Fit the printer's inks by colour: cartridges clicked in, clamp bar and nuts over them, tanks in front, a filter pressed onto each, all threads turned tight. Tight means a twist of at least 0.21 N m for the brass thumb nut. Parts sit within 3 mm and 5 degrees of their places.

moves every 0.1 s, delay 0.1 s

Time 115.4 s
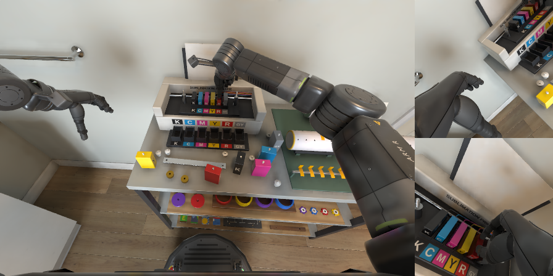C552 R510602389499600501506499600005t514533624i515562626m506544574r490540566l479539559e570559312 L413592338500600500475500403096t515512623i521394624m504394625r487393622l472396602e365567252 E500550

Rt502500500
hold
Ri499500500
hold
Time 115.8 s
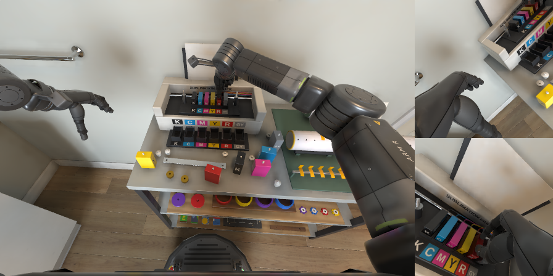C552 R510602388499600501506499600005t515533624i515562626m506544574r490540566l479539559e570559312 L413592337500600500475500403096t515512623i521394624m504394625r487393622l472396602e365567252 E500550

R501499499t500496500i499504500
Rt500495500i499506500
hold
Ri500502500
R501497499
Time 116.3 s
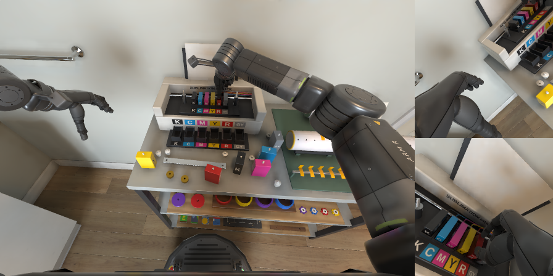C552 R510602388499600501506499600012t515529624i515566626m506544574r490540566l479539559e570559312 L413592337500600500475500403096t515512623i521394624m504394625r487393622l472396602e365567252 E500550

R501492499
R502484499i500499500
R502476498
R502472498
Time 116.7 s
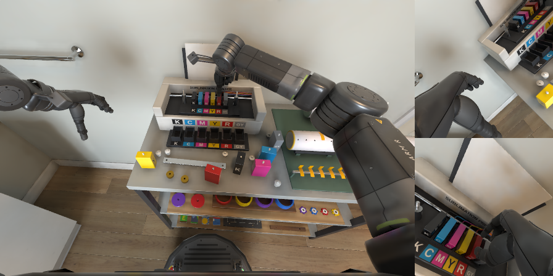C552 R510598388499600501506499600012t515528624i515566626m506544574r490540566l479539559e570558312 L413592337500600500475500403096t515512623i521394624m504394625r487393622l472396602e365566252 E500550

R500476499
R500484499
hold
hold
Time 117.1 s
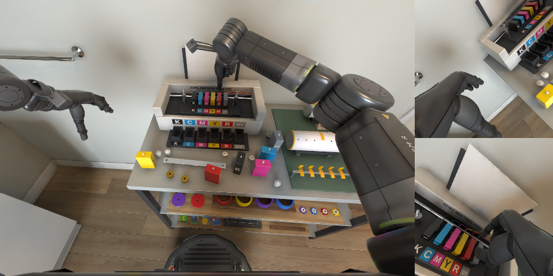C552 R510590388499600501506499600012t515528624i515565626m506544574r490540566l479539559e569554312 L413592337500600500475500403096t515512623i521394624m504394625r487393622l472396602e365566252 E500550

R502499499
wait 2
Rt500498501i500504501m500500502
Rt499488502i500515502m499502515
Rt499474501i502527501m498516536
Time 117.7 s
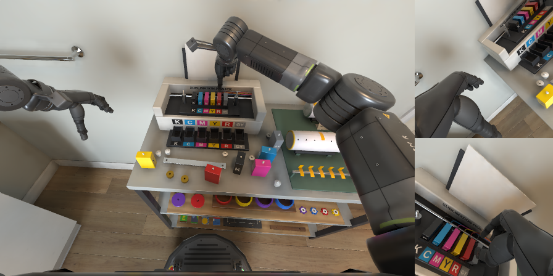C552 R510590388499600501506499600012t515528625i515566626m506543575r490540566l479539559e570554312 L413592337500600500475500403096t515512623i521394624m504394625r487393622l472396602e364567252 E500550

Rt500465499i506532499m498545547
Rt501470497i506525497m500559535
Ri507515497m502542516
Rm502525501
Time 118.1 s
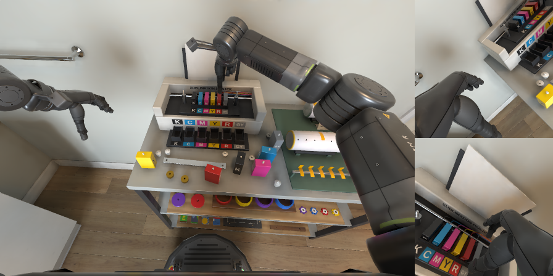C552 R510590388499600501506499600081t515495625i520600626m504581624r490540566l479539559e570554312 L413592337500600500475500403096t515512623i521394624m504394625r487393622l472396602e365566252 E500550

hold
hold
hold
hold
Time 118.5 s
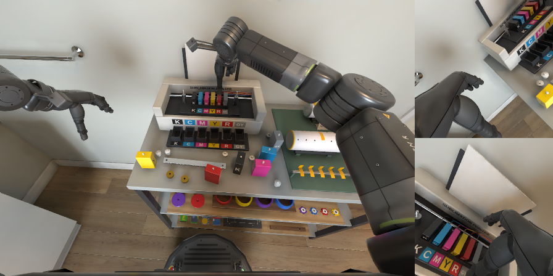C552 R510590388499600501506499600096t515488623i524606624m506606625r490540566l479539559e570554312 L413592337500600500475500403096t515512623i521394624m504394625r487393622l472396602e365566252 E500550

hold
R497504489t500507502i500498501m500497501
R493509478t500512501i500492501m500491500
R488515464500501499500t500516501i500488501m500487500e508508498
R484516455i500488500m500488500e507508498
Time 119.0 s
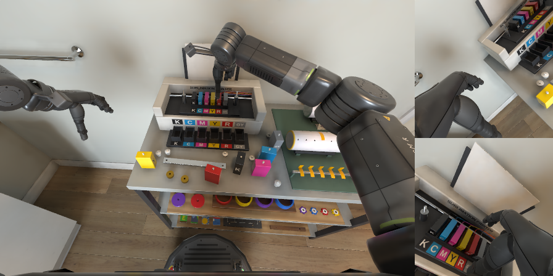C552 R508593383499600501507499600089t515496625i524600626m506600625r490540566l479539559e571555312 L413592337500600500475500403096t515512623i521394624m504394625r487393622l472396602e365566252 E500550

R481519448t500510500i500489500m500488500e505510498
R480519446499501500500t500512500i500489500m500488500e500512499
R480519446499502500500t500514500i500488500m500488500e497514499
R479519447t500512500i500489500m500488500e492514500
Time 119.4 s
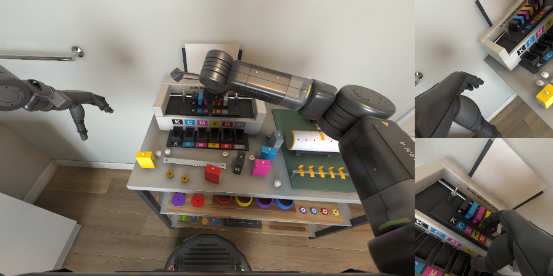C552 R500600364500600501508499600059t515511625i524585626m506585625r490540566l479539559e574559311 L413592337500600500475500403096t515512623i521394624m504394625r487393622l472396602e364566252 E500550

R479518447t500510500i500488500m500488500e488513501
R479519446499501500500t500503500i500497500m500497500e485514501
R480519446t501521495i499489498m500490497r500501498l500500498
R481520449t500501500i500496500m500497500r500500501l501500500
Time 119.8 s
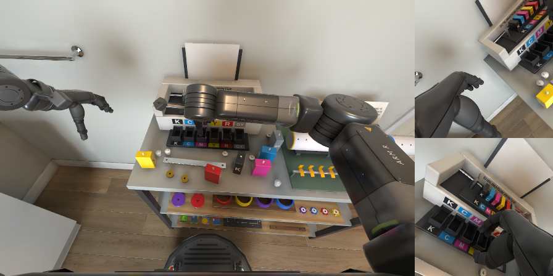C552 R492608343500600501510499599038t515521625i524574626m506574625r490540566l479539559e570564311 L413592337500600500475500403096t515512623i521394624m504394625r487393622l472396602e365567252 E500550

R484529458500501499500t500509498i499493499m500494499r500500499
R489537470t502521493i499486497m500488497r500500498l500501499
R495537484t500495501i500501500m500501501r500500501l500500501e491519496
R499529494t499490502r500500501l500500501e497513496
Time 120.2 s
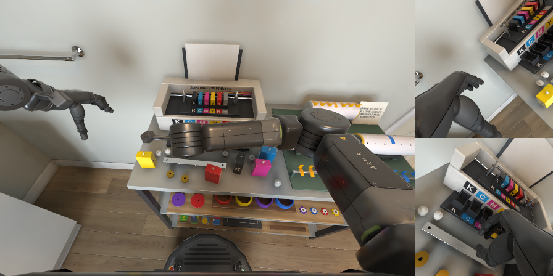C552 R486620329501600501511499599008t516540620i523562623m506563623r490540564l479539558e563573310 L413592338500600500475500403096t515512623i521394624m504394625r487393622l472396602e365567252 E500550

R501516499e499506498
hold
hold
hold
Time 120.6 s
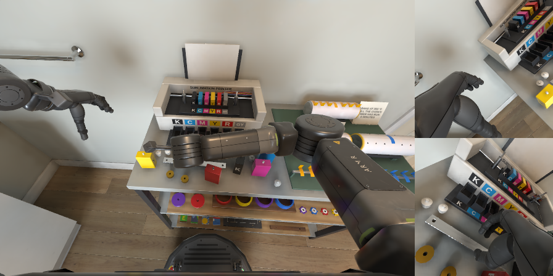C552 R486626328501600501511499599031t515524624i523570625m506570625r490540566l479539560e562576309 L413592338500600500474500403096t515512623i521394624m504394625r487393622l472396602e365567252 E500550

hold
hold
hold
R501499500
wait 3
R501506500499501500500
R500513500
R500520499
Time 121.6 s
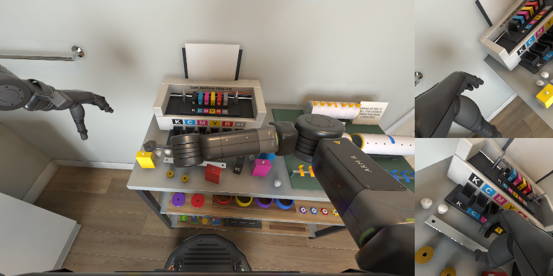C552 R486627328501600500512500599031t515524624i523570625m506570625r490540566l479539560e562577309 L413592338500600500475500403096t515512623i521394624m504394625r487393622l472396602e365567252 E500550

R500520499
R501517499
R501513499
R501507500
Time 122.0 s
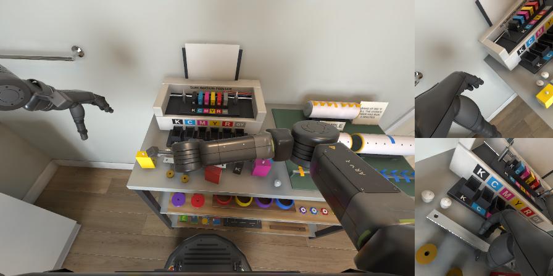C552 R486634328501600499512501599031t515524624i523570625m506570625r490540566l479539560e562581308 L413592338500600500475500403096t515512623i521394624m504394625r487393622l472396602e365567252 E500550

hold
R501500499
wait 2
Rt500505500i500496500m500495500
hold
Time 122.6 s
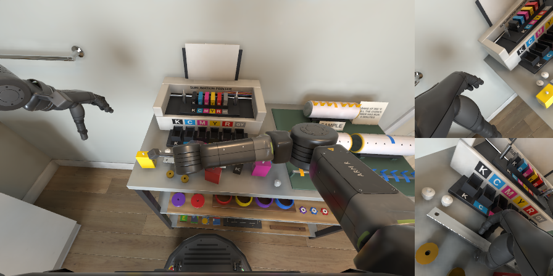C552 R486636328501600500512500599032t515524624i523570625m506570625r490540566l479539560e562582307 L413592338500600500475500403096t515512623i521394624m504394625r487393622l472396602e365567252 E500550

Rm500495500
Rt500505500i500496500m500495500
Ri500496500m500495500
Rt500505500i500496500m501500500
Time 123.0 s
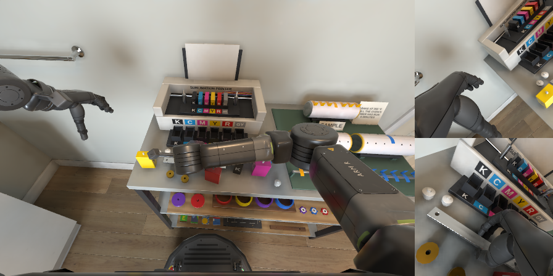C551 R486636328501600499512500599022t514527624i523565625m506564626r490540566l479539560e562582307 L413592338500600500475500403096t515512623i521394624m504394625r487393622l472396602e365567253 E500550

Rt501505500i500496500m500502500
Rt501501499i500496500
Rt501508498i500497499m500495499r500500499l500500499
Rt502515495i499494498m500490497r500500497l500500497
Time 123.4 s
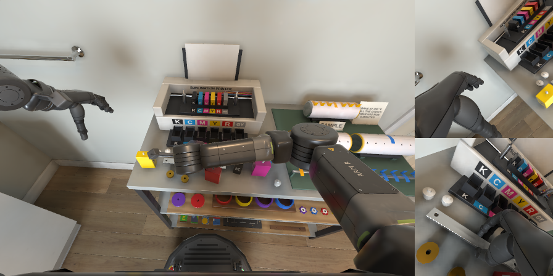C551 R486636328501600499512501599021t515528625i524562626m506565626r490540566l479539560e562582307 L413592338500600500475500403096t515512623i521394624m504394625r487393622l472396602e365567253 E500550

Rt502522493i498492497m500488496
Rm499491496r500500497l501500497
R501495500i499491497m499491496r500500497l501501497
R502485500e500491504
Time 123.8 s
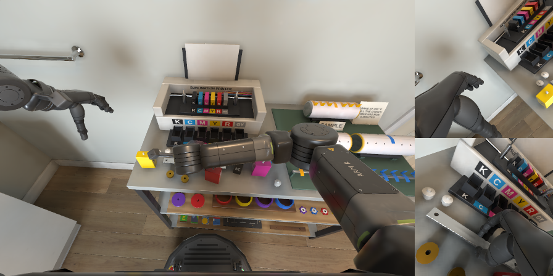C552 R486636328501600500512500599017t515530624i523562625m506562625r490540563l479539556e562582307 L413592338500600500475500403096t515512623i521394624m504394625r487393622l472396602e365567252 E500550

R502472505r500500497l500501498e502484506
R504461513e504478507
R507459524500499501500r500501497l500500498e508476507
R510464535e511476506
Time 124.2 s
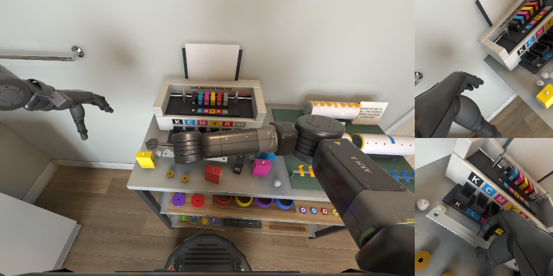C552 R487625331501600500512500599017t515530624i524561625m506562625r490540560l479540554e563577309 L413592338500600500475500403096t515512623i521394624m504394625r487393622l472396602e365567252 E500550

R513470544500499500500r500501498l500501498e510478505
R513471547e508479504
R513472548r499501498e506481503
R513472547e503481503
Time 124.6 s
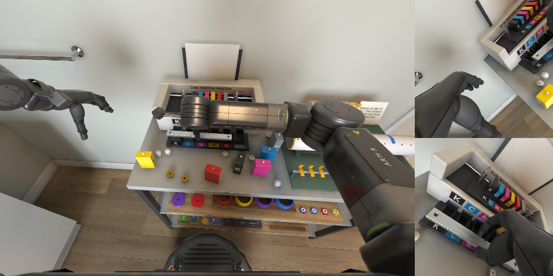C552 R491614348501600499511501599017t515530624i524561625m506562625r490541557l478541552e567568311 L413591337500600500475500403096t515512623i521394624m504394625r487393622l472396602e365567252 E500550

R513472546501499500500e500482503
R513472546i498491497r500502499l500501499e498483503
R513471546501499500500e495483503
R513472546500499500500e491483503
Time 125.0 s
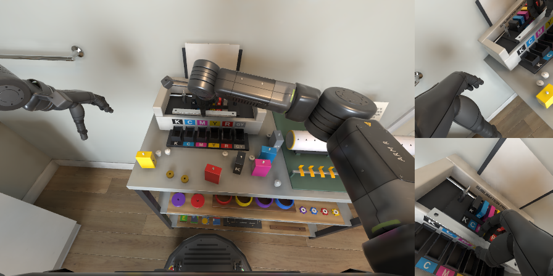C552 R496603367501600499510501600017t515530624i524561625m506562625r490543556l478542551e567561312 L413592337500600500475500403096t515512623i521394624m504394625r487393622l472396602e365566252 E500550

R512472545e488484502
R512473543501499501500e485484503
R510482533e487490502
R507494522501499500500e491497500
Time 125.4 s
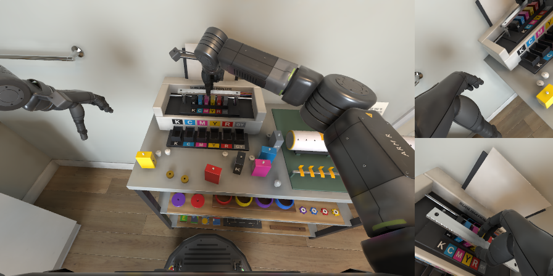C552 R500593385500600499508501600017t515530624i523561625m506562625r490543556l478542551e563554313 L413592337500600500475500403096t515512623i521394624m504394625r487393622l472396602e365567252 E500550

R504504510e493500501
Re498501500
hold
hold
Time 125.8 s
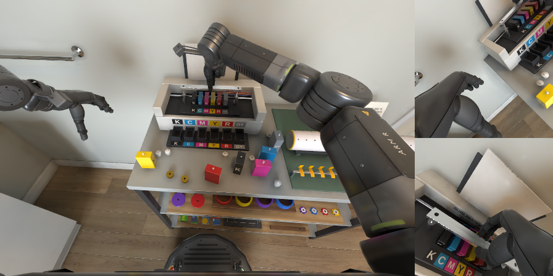C552 R501594389501600499507501600017t515530624i523561625m506562625r490543556l478542551e560553313 L413592337500600500475500403096t515512623i521394624m504394625r487393622l472396602e365566252 E500550

hold
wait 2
R500499498
R499501498502500501500
R499502498502499501500
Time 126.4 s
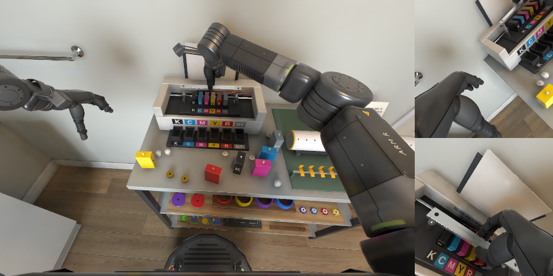C552 R501594389501600500507500600017t515530624i523561625m506562625r490543556l478542551e561553313 L413591337500600500475500403096t515512623i521394624m504394625r487393622l472396602e365566252 E500550

R500503498
R501502499
hold
R501500499
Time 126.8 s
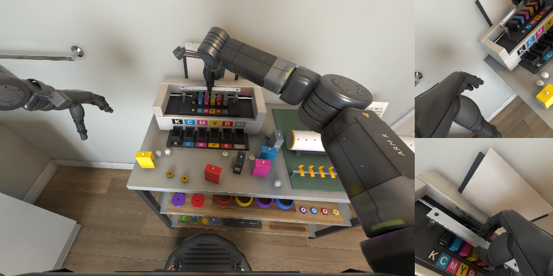C552 R501596389500600501507499600017t515530624i523561625m506562625r490543556l478542551e561555313 L413591337500600500475500403096t515512623i521394624m504394625r487393622l472396602e365566252 E500550

R501500499
R501501498
hold
R501500498
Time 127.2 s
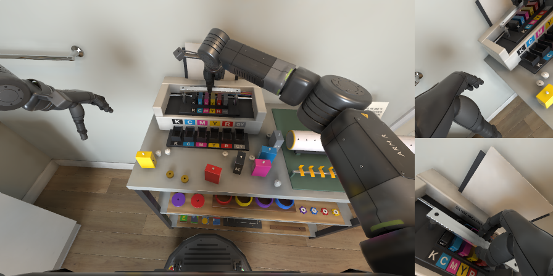C552 R501596389500600501507499600017t515530624i523561625m506562625r490543556l478542551e561555313 L413591337500600500475500403096t515512623i521394624m504394625r487393622l472396602e365566252 E500550

R500500499
R500501499t501519494
R501501500
R501502499
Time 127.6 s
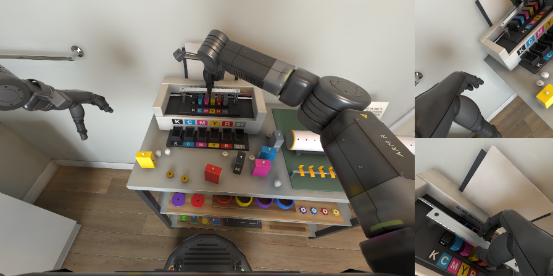C552 R500597389500600501507499600017t515530624i523561625m506562625r490543556l478542551e561555313 L413591337500600500475500403096t515512623i521394624m504394625r487393622l472396602e365566252 E500550

R501503499
R501504498
R502504499
R501505499
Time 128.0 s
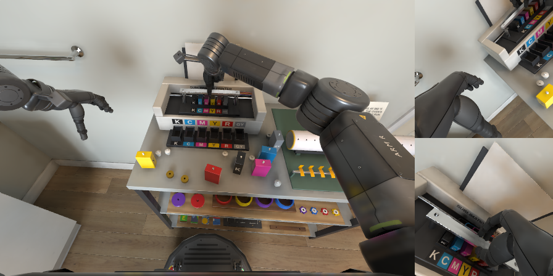C552 R500599389500600501507499600017t514530624i523561625m506562625r490543556l478542551e561556313 L413591337500600500475500403096t515512623i521394624m504394625r487393622l472396602e365566252 E500550

R501505499
R501504499
R501503499
hold
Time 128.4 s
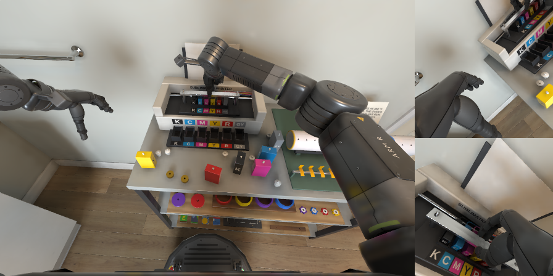C552 R501601389500600501507499600017t514530624i523561625m506562625r490543556l478542551e561558313 L413591337500600500475500403096t515512623i521394624m504394625r487393622l472396602e365566252 E500550

R501500498
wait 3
Rt501510497i499495498m500495498
Rt500501500i500499500m500499500
Rt500499500i500501500m500501500
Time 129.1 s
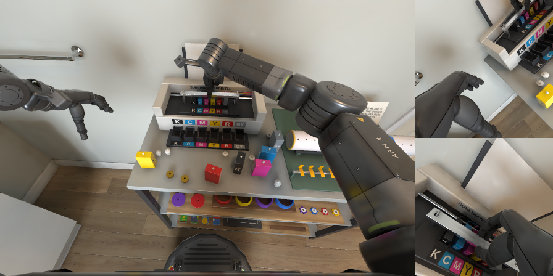C552 R501602389500600501507499600018t514529624i523562625m506562625r490543556l478542551e561558313 L413591337500600500475500403096t515512623i521394624m504394625r487393622l472396602e365566252 E500550

Rt500499500i500502500m500502500
Rt500498500i500502500m500502500
Rt500498500i500503500m500503500
Rt500495500i500506500m500506500r500498504l501498502
R501499499t500497500m500506500l500499502
Rt501498500r500498507l500499504
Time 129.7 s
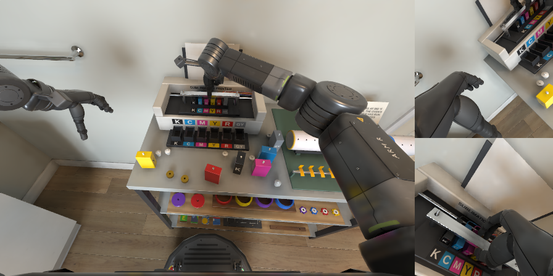C552 R501602389500600501507499600025t514526624i523566625m506566625r490543556l478542551e561558313 L413591337500600500475500403096t515512623i521394624m504394625r487393622l472396602e365566252 E500550

Rr500500504l500499503
R501495499r500500504l501497504
R501488499r500500502l501498503
R501480499r500500502l501499504
